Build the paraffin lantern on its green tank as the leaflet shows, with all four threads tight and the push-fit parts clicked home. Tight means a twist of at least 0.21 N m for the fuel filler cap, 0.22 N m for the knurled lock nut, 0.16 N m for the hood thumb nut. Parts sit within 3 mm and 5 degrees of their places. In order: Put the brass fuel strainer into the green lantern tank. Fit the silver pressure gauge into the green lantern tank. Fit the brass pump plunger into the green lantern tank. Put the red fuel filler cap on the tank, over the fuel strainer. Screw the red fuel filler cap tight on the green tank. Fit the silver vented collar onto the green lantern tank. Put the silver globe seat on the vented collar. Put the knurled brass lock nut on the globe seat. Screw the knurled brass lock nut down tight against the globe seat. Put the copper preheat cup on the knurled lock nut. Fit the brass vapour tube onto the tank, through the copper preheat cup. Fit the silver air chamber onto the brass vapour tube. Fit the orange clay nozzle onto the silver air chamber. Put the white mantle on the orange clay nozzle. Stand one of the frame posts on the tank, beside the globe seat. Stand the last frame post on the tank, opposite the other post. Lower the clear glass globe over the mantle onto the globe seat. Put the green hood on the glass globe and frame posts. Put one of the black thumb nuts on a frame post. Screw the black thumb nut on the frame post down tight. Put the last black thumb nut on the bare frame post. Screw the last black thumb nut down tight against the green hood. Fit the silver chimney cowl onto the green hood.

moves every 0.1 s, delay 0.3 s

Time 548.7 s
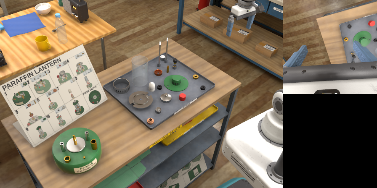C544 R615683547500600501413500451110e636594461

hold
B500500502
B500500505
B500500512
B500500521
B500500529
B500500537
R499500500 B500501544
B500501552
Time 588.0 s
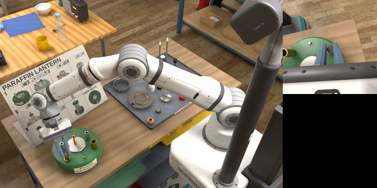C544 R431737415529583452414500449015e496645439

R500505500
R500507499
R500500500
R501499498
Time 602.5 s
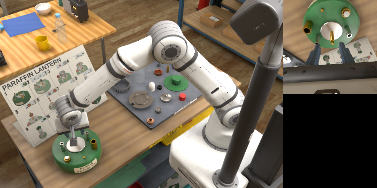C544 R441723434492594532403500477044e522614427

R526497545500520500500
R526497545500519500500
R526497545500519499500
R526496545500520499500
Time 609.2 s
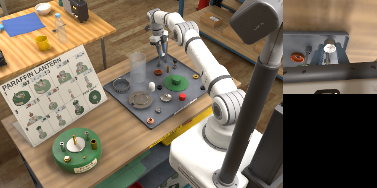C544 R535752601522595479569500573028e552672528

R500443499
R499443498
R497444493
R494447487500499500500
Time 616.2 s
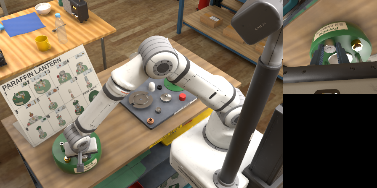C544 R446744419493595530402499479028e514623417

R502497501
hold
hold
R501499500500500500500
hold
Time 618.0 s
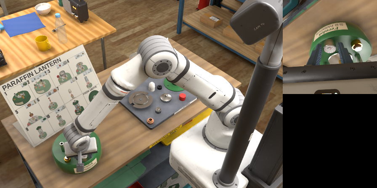C544 R446744419493595529402499479038e514622418

R502476502500500499500
R504465505
R507461511500500500497
R514465523499500500500
R523474535498500499500
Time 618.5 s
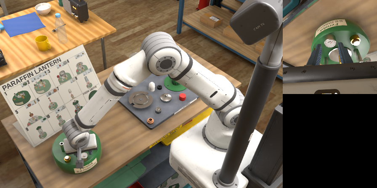C544 R447736420494595529402500479038e518618419

R528487542498500499500
R529497545498500499500
R530502546497500499500
R530503546497500499500
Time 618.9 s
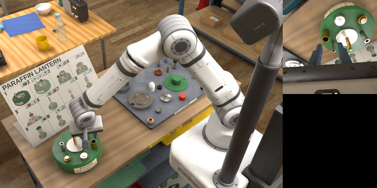C544 R457724435494596527402500479035e529608427

R530503546498500499500
R530503546498500499500
R530503546498500499500
R530503546498500499500
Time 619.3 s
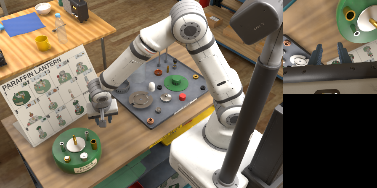C544 R468726452495597523402500478035e537603436

R530503545498500499500
R529503546498500500500
R530503546498500500500
R530503546498500499500
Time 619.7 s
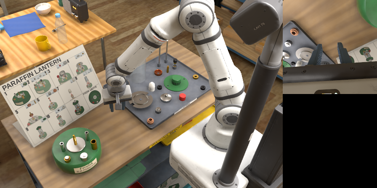C544 R480727471496598519402500478035e544601445

R530503546498500499500
R529503546498500499500
R529503546498500499500
R529503546498500499500
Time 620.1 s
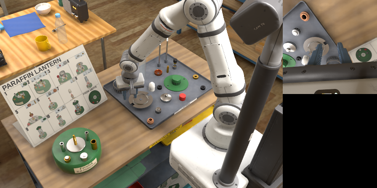C544 R493728491496599516402500478035e549600453

R529502546498500499500
R529502546498500499500
R529503546498500499500
R529503546498500499500
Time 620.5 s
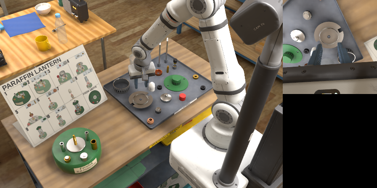C544 R506730510497599512402500478035e553601463

R530503546498500499500
R530503547498500499500
R529503546
R529503546498500500500
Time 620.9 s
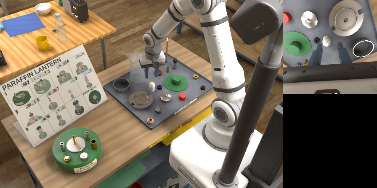C544 R520731532498600508403500478035e556604473

R529503546498500499500
R530503547498500499500
R529503547498500499500
R529503546498500499500
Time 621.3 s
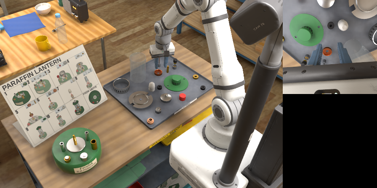C544 R531732549499600505403500478035e560609485

R529503546498500499500
R529505545498500499500
R524511536
R516517525
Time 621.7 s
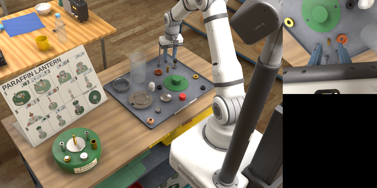C544 R543734568500600501403500477035e565616498

R508518513500500500500
R503516505
R500509501
hold
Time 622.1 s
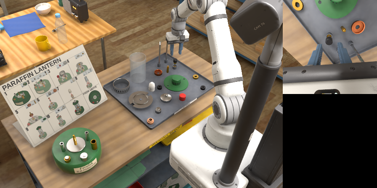C544 R551740580500600500403500477035e568625507

hold
hold
R500506500
R500513500
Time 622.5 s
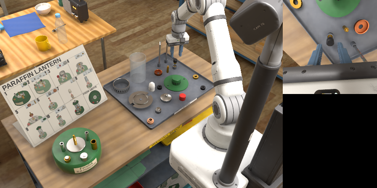C544 R551742580500600500403500477035e568626509

R500518500
R499520500
R499516500
R500511500
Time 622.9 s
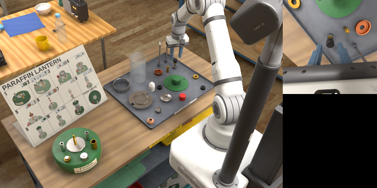C544 R551746580500600500403500477035e567628510

hold
hold
hold
R500500500500500500464
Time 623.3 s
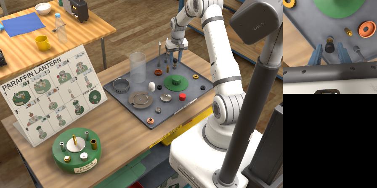C544 R551751580500600500403500477035e567631512

hold
hold
hold
hold
hold
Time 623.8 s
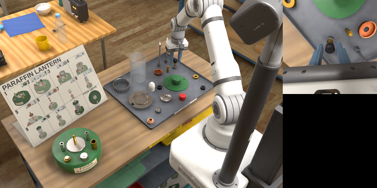C544 R551752580500600500403500477021e567631513

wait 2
R500489499
R500478499
R499466498
R497460495
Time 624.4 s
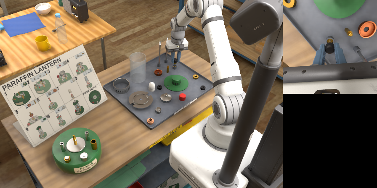C544 R551749580500600500403500477020e567630512

R491456487
R485458477
R479467466
R474479459500501500500
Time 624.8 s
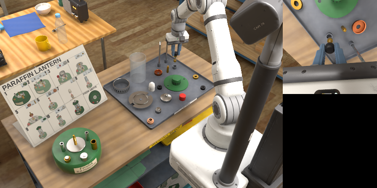C544 R549734578500600500403500477020e567621504

R472489455
R471495454499501500500
R471497454499501500500
R471498454
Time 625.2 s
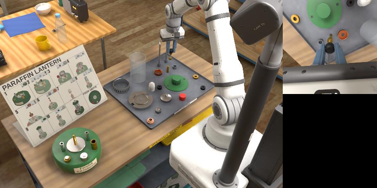C544 R537724559500600501402501478020e564611490

R471497453500501500500
R471497453
R471497453499501500500
R471498454
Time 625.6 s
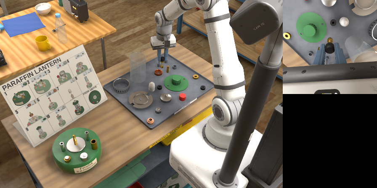C544 R525723540501600501402501480020e560605479

R471498454
R470497454500501501500
R470497454
R471497454499501500500
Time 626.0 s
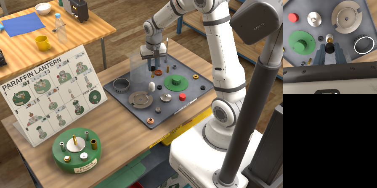C544 R514723523501600500402501481020e557601469

R471498454499501500500
R470498454
R470498454
R470497454500501500500
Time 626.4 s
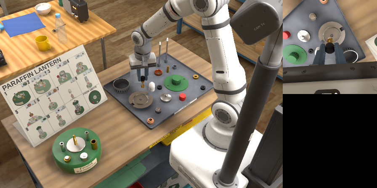C544 R500721501501600500402501482020e554600460

R470497454
R470497454
R470498454499501501500
R470498454
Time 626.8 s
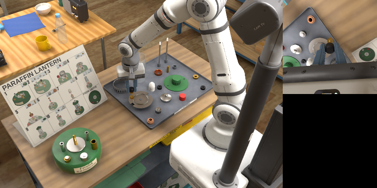C544 R487720481501600501401501483020e550599452

R470498454499501500500
R470498454
R469498454500501500500
R469497454
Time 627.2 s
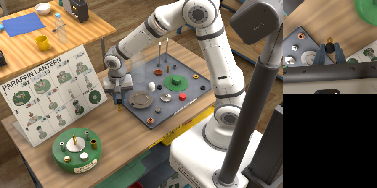C544 R477720464501600500401501484020e545600446

R470497454499501501500
R471498455
R474499461
R479501468500501500500
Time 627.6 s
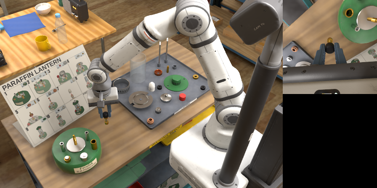C544 R464719445501600500401501486020e537603439

R488507481
R495511492
R499508499
R500503500
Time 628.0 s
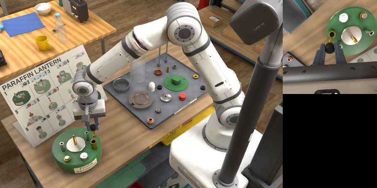C544 R455720431501600500401501487020e531607434

R500500500
hold
hold
R500502500
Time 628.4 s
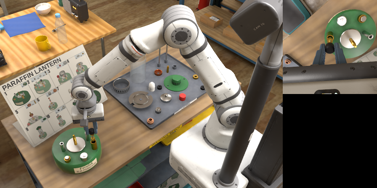C544 R455722431500600500401500487020e530608433

R500504500
R500505500
R500505500
R501505500
R500505500
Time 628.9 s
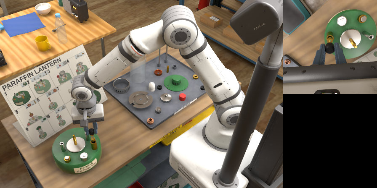C544 R455723431500600500401500487020e529608433

R500505500
R500505500
R500505500
R500505500
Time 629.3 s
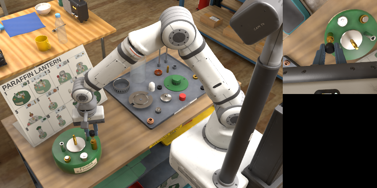C544 R455726431500600500401500487020e528609433

R500505500
R500506500
R500506500
R500505500
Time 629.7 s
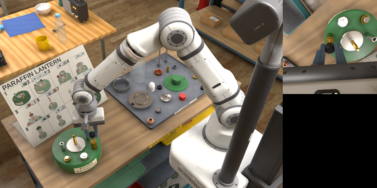C544 R455728431500600500401500487020e526610433

R501504500
R501505500
R500505500
R500506500
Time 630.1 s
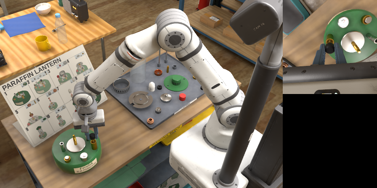C544 R455730431500600500401500487020e525611433

R500505500
R501505500
R500505500
R500506500
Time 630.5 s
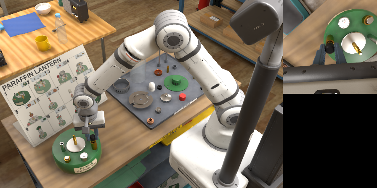C544 R455733431500600500401500487020e524612433

R500506500
R500505500
hold
hold
